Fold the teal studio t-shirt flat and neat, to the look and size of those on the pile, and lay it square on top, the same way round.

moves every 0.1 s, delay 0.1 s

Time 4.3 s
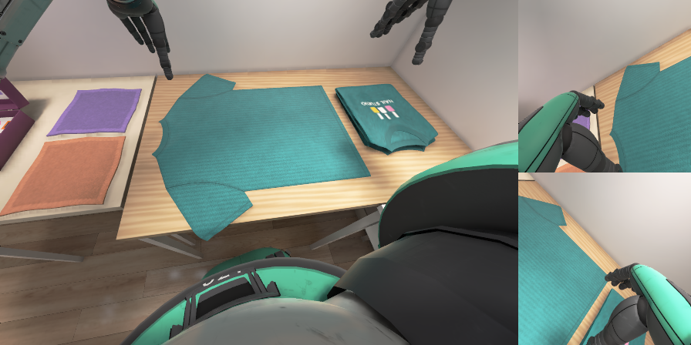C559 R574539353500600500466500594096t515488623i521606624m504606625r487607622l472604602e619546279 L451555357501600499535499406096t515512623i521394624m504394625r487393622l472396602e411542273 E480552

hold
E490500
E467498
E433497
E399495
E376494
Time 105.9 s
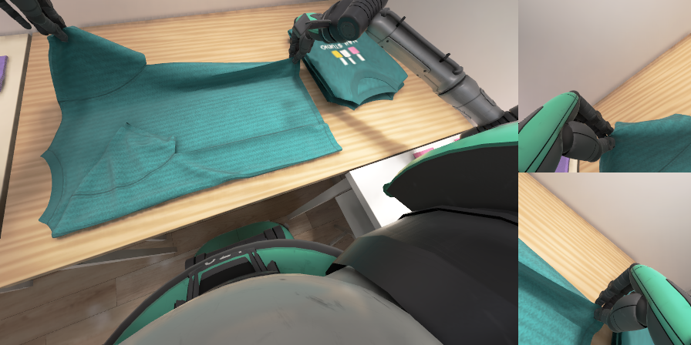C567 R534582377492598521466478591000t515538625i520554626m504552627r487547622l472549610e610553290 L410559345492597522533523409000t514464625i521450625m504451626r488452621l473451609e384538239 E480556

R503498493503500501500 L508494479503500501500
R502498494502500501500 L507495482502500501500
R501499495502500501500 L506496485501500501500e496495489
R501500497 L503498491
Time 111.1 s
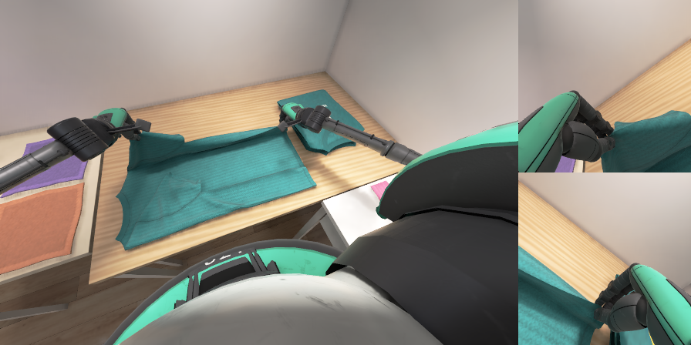C558 R529627388488594531467467589000t515538625i520554626m504552627r487547622l472549610e600572292 L409600344489594531533533412000t514464625i521450625m504451626r488452621l473451609e381552233 E480556

R503501492505500501500 L509503475505500502500
R503501491505500502500 L510504474505500502500
R503501491506500502500 L510507473505500502500e497498481
R503502491506500502500 L510509473505500502500
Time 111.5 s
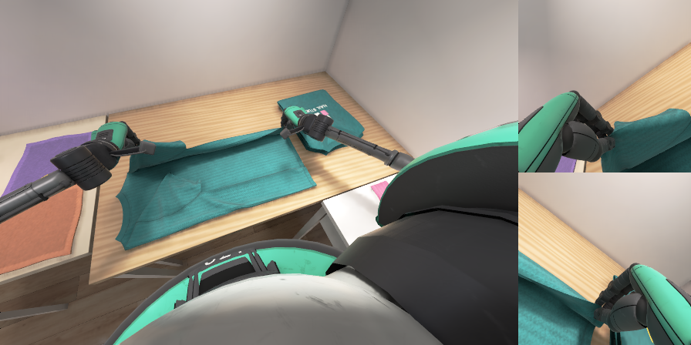C558 R530627385486592537468460586000t515538625i520554626m504552627r487547622l472549610e602574287 L413602333486591538532541415000t514464625i521450625m504451626r488452621l473451609e380553225 E480556

R502503492506500502500 L510511473506500502500
R503504492506500503500 L511513473506500502500
R503504492507500503500 L510515475506500503500
R503504492507500502500 L509517476506500502500
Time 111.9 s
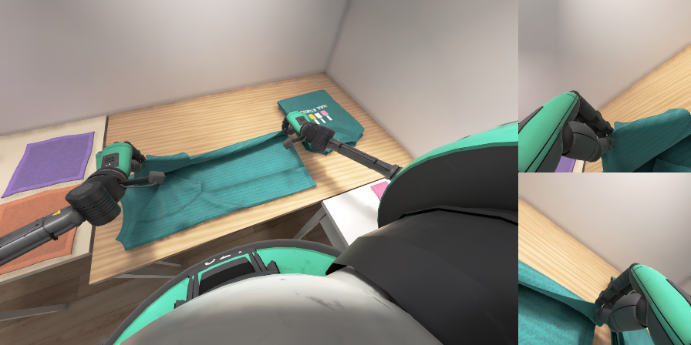C558 R531628382482588545470452582000t515538625i520554626m504552627r487547622l472549610e602578280 L417607323483587546531549418000t514463625i521450626m504451626r488452621l473451609e380553218 E480556

R502505492506500502500 L508519477506500502500
R502505493506500502500 L508519479506500502500
R502506494506500502500 L507520481506500502500
R502506495506500502500 L506520483506500502500
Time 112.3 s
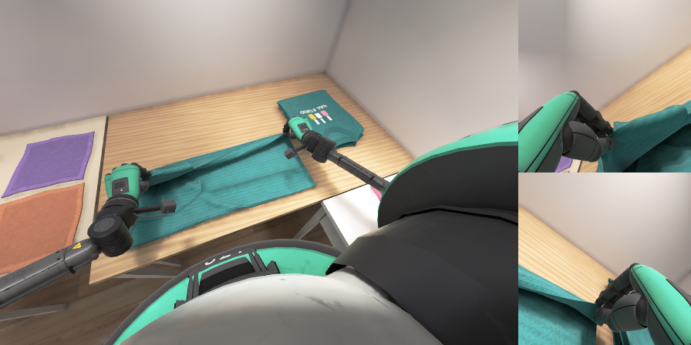C558 R532630379480583553471444577000t515538625i520554626m504552627r487547622l472549610e599584271 L420614314481582553529557423000t514463625i521450626m504451626r488452621l473451609e381556213 E480556

R501506495505500503500 L506521485505500502500
R502506495505500502500 L505521487504500502500
R501505497505500502500 L504519489504500502500e504509502
R501505497505501502500 L503517491504500502500
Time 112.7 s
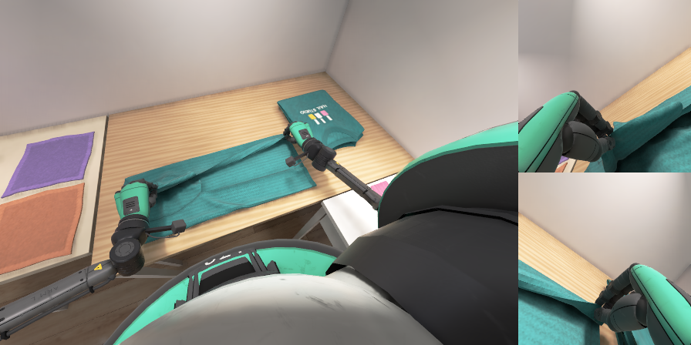C558 R533633378478578558472437573000t515538625i520554626m504552627r487547622l472549610e593591262 L423623308478578559528563427000t514463625i521450626m504451626r488452621l473451609e383561211 E480556

R501505498504501501500 L502516494504500502500
R501504498503500501500 L502514495503500501500
L502508497
hold
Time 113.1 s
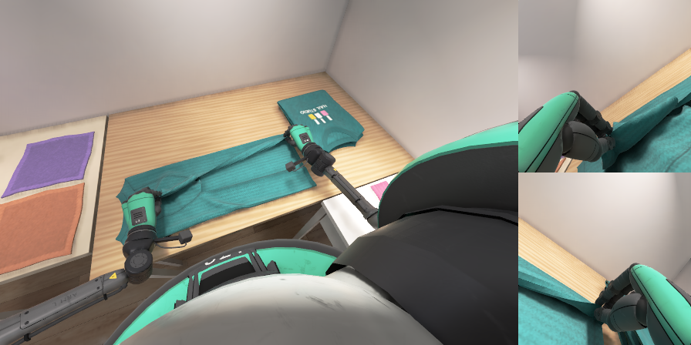C558 R533635377476575562474433570000t515538625i520554626m504552627r487547622l472549610e586596256 L424629306477574563526567431000t514463625i521450626m504451626r488452621l473451609e385565212 E480556

R500500500 L500500500
hold
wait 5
R500500500499500499500 L501501499499500500500
R500500499498500499500 L501503499498500499500
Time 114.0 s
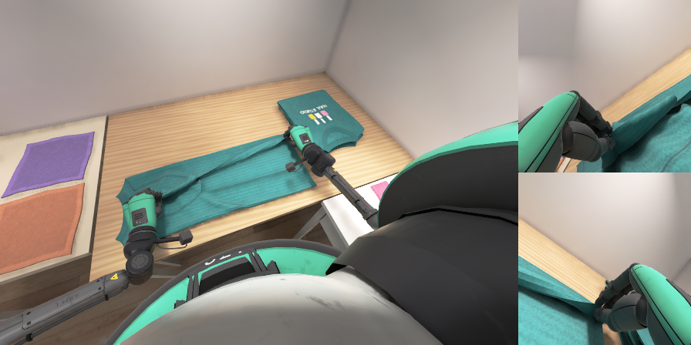C558 R533635377476574562474433570000t515538625i520554626m504552627r487547622l472549610e585596256 L424629305477574563526567430000t514463625i521450626m504451626r488452621l473451609e385565212 E480556

R500500499497500499500 L502505498497500499500
R500500498496500499500 L501506498496500498500
R499499499495500498500 L502507498496500498500
R499499498495500498500 L502507498495500498500
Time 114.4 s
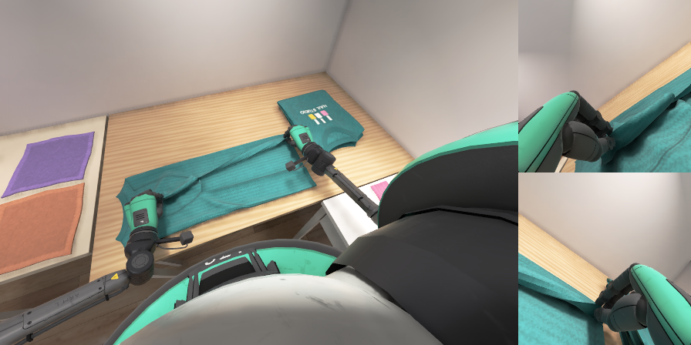C558 R533635376477577559473436572000t515538625i520554626m504552627r487547622l472549610e589594258 L424631305478577560527564428000t514463625i521450626m504451626r488452621l473451609e385565212 E480556

R500500498496500498500 L502507498495500499500
R500501498496500499500 L501506498496500499500
R500500499497500499500
hold
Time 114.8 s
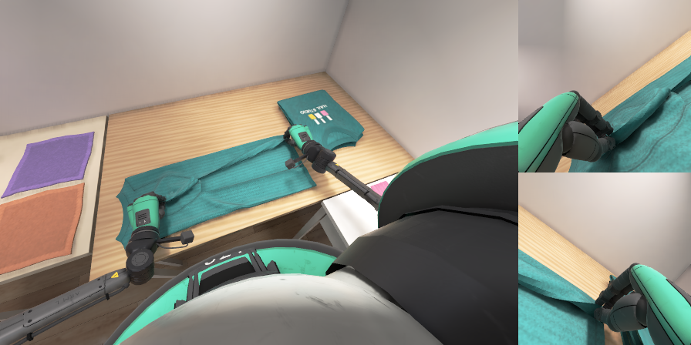C558 R533635376479581555472442576000t515538625i520554626m504552627r487547622l472549610e595590262 L425634304480581555529559424000t514463625i521450626m504451626r488452621l473451609e385565212 E480556

hold
hold
R498499501498499499500 L500500500497501499500
R497499502495499498500t501513495i500494497m500498497r499506501l499505501e513485520 L500500501494502498500t502487495i500504498m500499498r499494501l498494501
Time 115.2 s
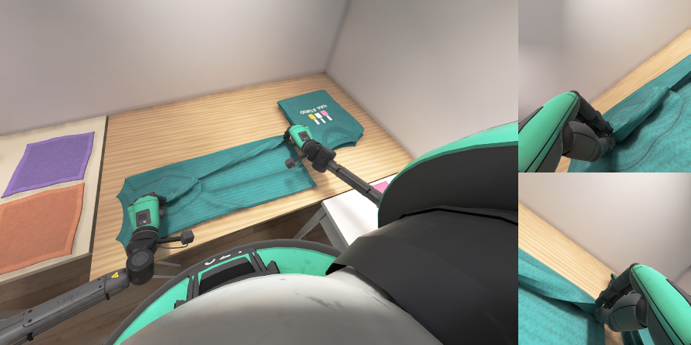C558 R533635375480582553471443577000t515538625i520554626m504552627r487547622l472549610e596589263 L425634304480581554529558424000t514463625i521450626m504451626r488452621l473451609e385565212 E480556

R497498503493499498500t500496499i501509500m500512499r499516501l498516501 L499499501493502498500t501504499i501486502m499483501r499486501l497483502
R498499503493499497500t500482500i500517500m500518499r500525500l500524500 L499499501493501498500t501518500i500476501m500472502r499474502l499476501
R497499503492499497500t500478500i500521499m500520499r501525501l501523499 L499499501492501497500t501521500i500475501m500478501r500476500l501477499
R498499502491499496500i500515499m500514499r501514499 L500499501492502497500i500482498m500489498r501484499
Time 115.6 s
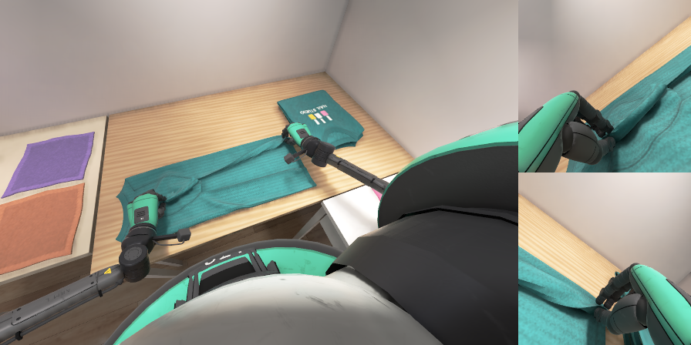C558 R532635376481587546469450581011t515535624i521561626m504562626r486561622l471563611e601582272 L425635303483586547529550418013t515467624i521441628m504437627r487439622l470436611e384563212 E480556

R498499502491499496500t500493499i500507499r501506499 L500499501491503497500t500507500i500491498m500495498l502492499
R498499502491498496500 L500499501490502497500i500497499m500497499
R498499502490498496500 L500499501490502497500r500499500
R498499502489499496500 L500499502490503497500
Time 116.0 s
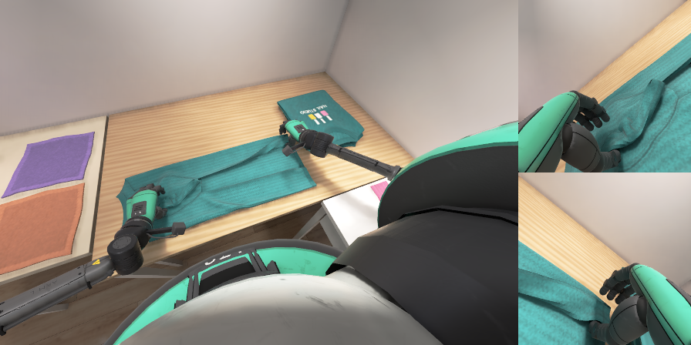C558 R531635377486593535465462586042t515518624i521575625m504575625r488575622l472577609e604575281 L425635304488593536528538412045t515484625i521423626m504424625r488423622l473421610e382560212 E480556

R498499501489499496500 L499500501489503497500
R498499500489498496500 L499500501489503497500
R499500500490497495500 L500501500490505497500
R499501499490496495500 L501501499491507498500
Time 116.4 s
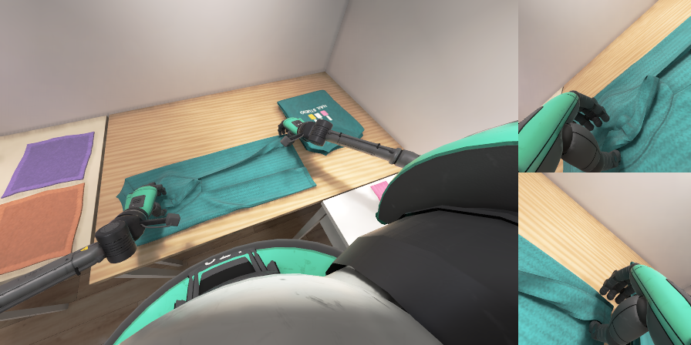C558 R530635377491597520461478589042t515518624i521575625m504575625r488576621l472578609e604569289 L425635304494597522526523406045t515484625i521423626m504423625r488423622l473421610e381557213 E480556

R498502498490495496500 L502502497491509498500
R499503498491495496500 L503503496491509498500
R500503497492496496500 L503502495492508499500
R500502495493497496500 L503501494494507499500
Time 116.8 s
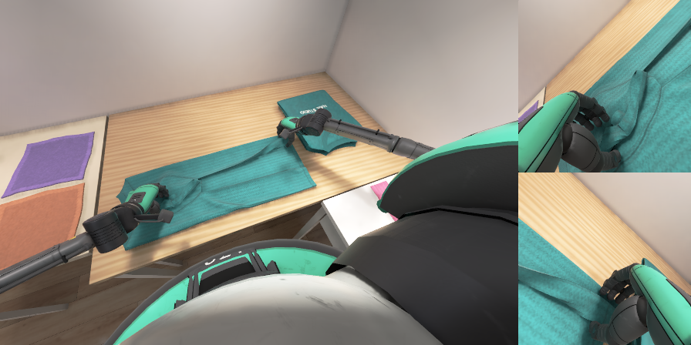C558 R530636376496600506455493589042t515518624i521575625m504575625r488576621l472578609e602566295 L426636302499600510515510402045t515484625i521423626m504423625r488423622l473421610e380554214 E480556

R501501492496498498500 L504500492496506499500
R502500488 L506500489498505500500
R505500485500499500500 L507500485499505500500
R506500483500499500500 L508500483499505500500
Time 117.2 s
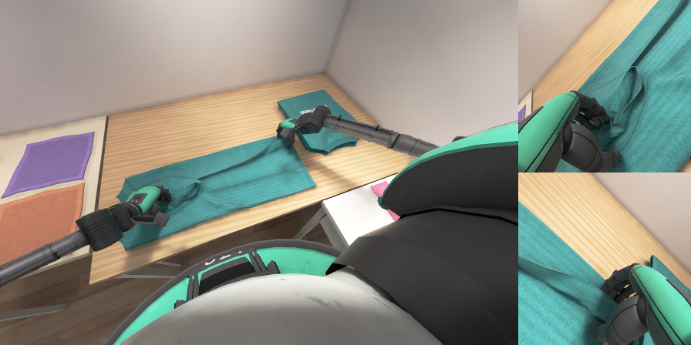C558 R530637372500600500452500588042t515518624i521575625m504575625r488576621l472578609e602565295 L428636299500600504506504400045t515484625i521423626m504423625r488423622l473421610e379552213 E480556

R507500481 L507500482499504500500
R507499480500499500500 L508500483499504500500
R508499480 L506500483499504500500
R508500481499499500500 L506500484499505500500
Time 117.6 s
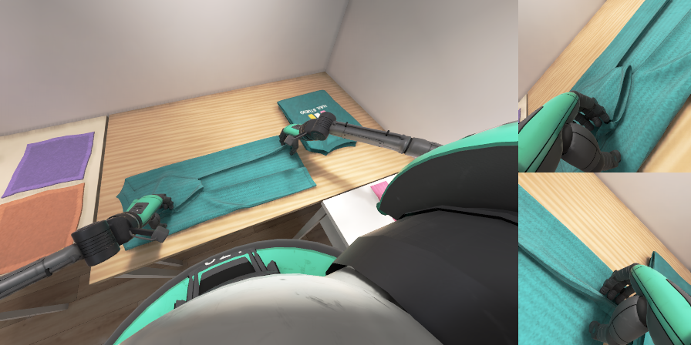C558 R533637365500600500451500587042t515518624i521575625m504575625r488576621l472578609e607562292 L431636292500600502500502400045t515484625i521423626m504423625r488423622l473421610e379550209 E480556

R507500483 L503500487499504500500
R507500484500499500500 L502500490499504500500
R507498487500499500500 L499498493499504500500
R506495490500498500500 L498494496499505500500
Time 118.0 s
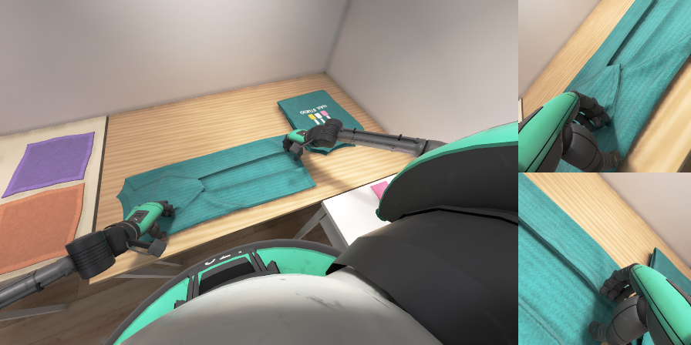C558 R536637358500600500450500586042t515518624i521575625m504576625r488576621l472578609e612557289 L433636286500600501494501400045t515484625i521423626m504423625r488423622l473421610e379548206 E480556

R505489492 L497487498500505500500
R505484493499498500500 L496480498500505500500
R505480495499498500500 L495476498500504500500
R504478497500498500500 L495476499500504500500
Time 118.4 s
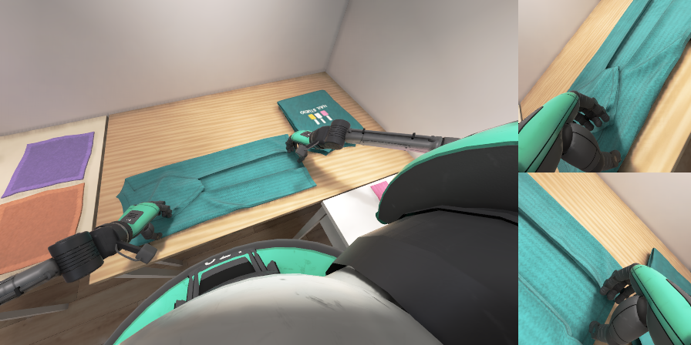C558 R539633354500600500448500585042t515518624i521575625m504575625r488576621l472578609e615551287 L431632285500600501487501401045t515484625i521423626m504423625r488423622l473421610e378544203 E480556

R503479499500497500500 L494477500
R503480502500497500500 L493478502
R504480504500497500500 L492480506
R505479504500497500500 L490480509
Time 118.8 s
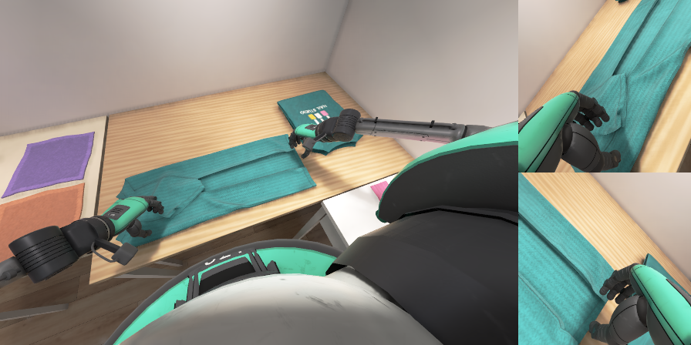C558 R540624353500600500444500583042t515518624i521575625m504576625r488576621l472578609e617544287 L429622285500600501484501401045t515484625i521423626m504423625r488423622l473421610e378538199 E480556

R506479505500496500500 L488480511
R506479506500496500500 L487480513
R507479506 L486481515
R507480506499498500500 L485482516
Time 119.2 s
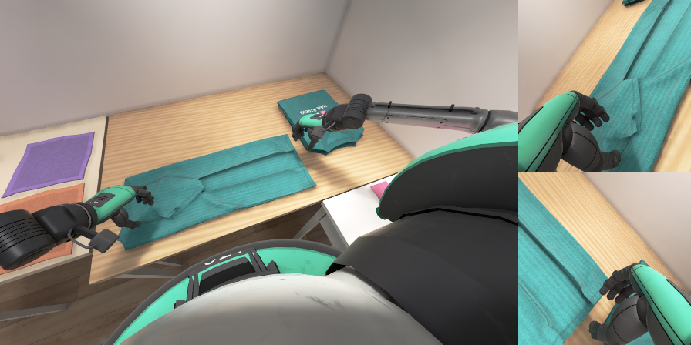C558 R542616356500600500440500580042t515518624i521575625m504576625r488576621l472578609e618537286 L424614289500600501484501401045t515484625i521423626m504423625r488423622l473421610e378535197 E480556

R508480508500497500500 L485483516
R508481508500497501500 L486483517
R507481508500497501500 L487484517
R507482508500498500500 L487485516
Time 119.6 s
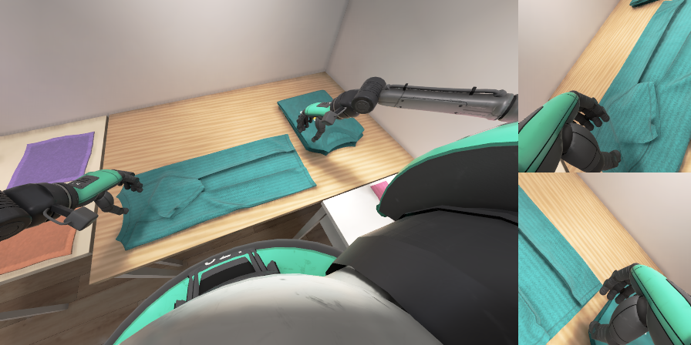C558 R545608358500600500437500578042t515518624i521575625m504576625r488576621l472578609e619532285 L418607296500600501484501401045t515484625i521423626m504423625r488423622l473421610e378534199 E480556

R506483508500498500500 L487486515
R505486507 L488487514
R503491504500499500500 L493492508
R502496502 L497497503500500500500
